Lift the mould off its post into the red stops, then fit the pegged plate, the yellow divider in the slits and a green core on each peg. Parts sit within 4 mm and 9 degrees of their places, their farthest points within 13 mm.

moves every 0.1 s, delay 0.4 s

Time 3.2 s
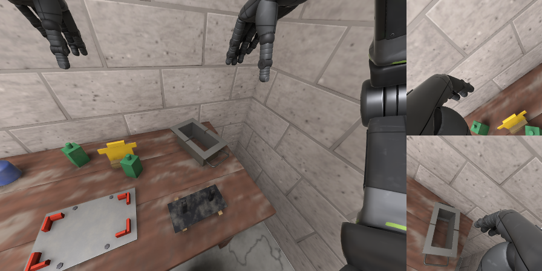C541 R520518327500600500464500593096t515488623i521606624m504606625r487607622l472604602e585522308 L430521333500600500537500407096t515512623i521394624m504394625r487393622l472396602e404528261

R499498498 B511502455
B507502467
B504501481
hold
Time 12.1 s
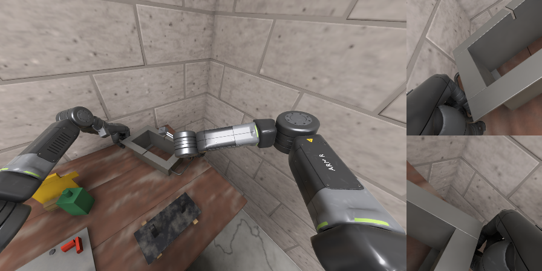C541 R492620351485599508549500587000t516542622i517552623m506544570r490540562l479540556e564556322 L415620364500600500451500413000t515465625i516445626m506457574r490460566l478461560e406577267

R500495498m500500497r500501498l500501498 L500495498i507532479m500500497r500500497l501500497
Lm500500497r500500497l500500498
Lm500500497r500500497l500500498
Rt502515494i503485493m500501498r499501499l500500499 Li507533478m500500497r500500497l500500498
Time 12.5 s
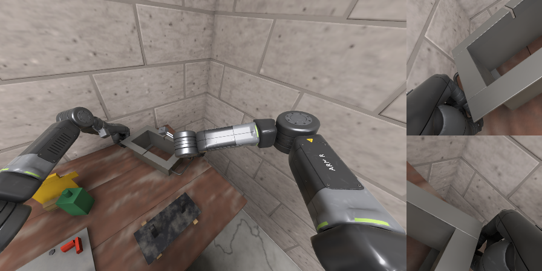C541 R492620351485599508549500587000t515542622i517552623m506544567r490540559l478541553e564555322 L415620364500600500451500413000t515458623i517451624m506457571r490460564l479461557e406577267

Rt503519491i504481490 Lm500500497l500499498
Rt504522489i505478488r499501499 Lm500500497r500499497l500499498
R500492498t505527485i506473484r500501499 L500492497
R500485498t505530483i507471482 L500485497
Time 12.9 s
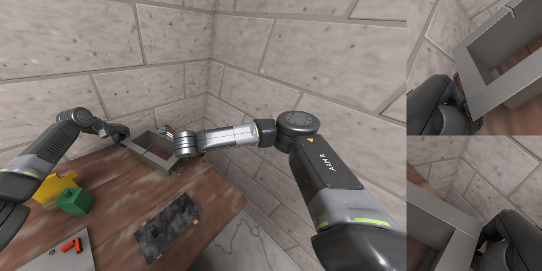C541 R492620351485599508549500587000t515542622i517552623m507544564r491541557l478542552e564555322 L415620364500600500451500413000t514457623i517450624m506456568r490460560l479460555e405577267

R500473499t505529483 L500474498m500499498r499499499l500499499
R501460499r500501500 L501458498
R501449498i506471482 L502443498e500471507
R501436498 L501435497r500498499e501466508
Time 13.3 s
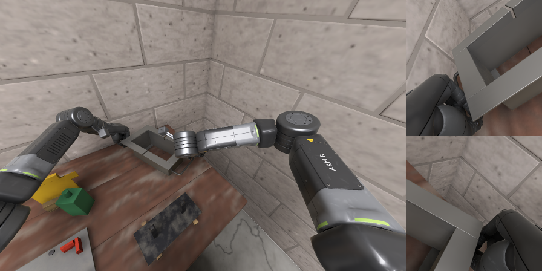C541 R492620350485599508549500587000t516544622i517551623m507545563r490542556l478542551e564555321 L415620364500600500451500413000t514457623i517450624m506456564r490459557l479459552e405577266

R501433498 L501434498e506463508
R500435498 L501438497e509464509
R501446498 L501445497e511466509
R500459498 L501458497e511473507
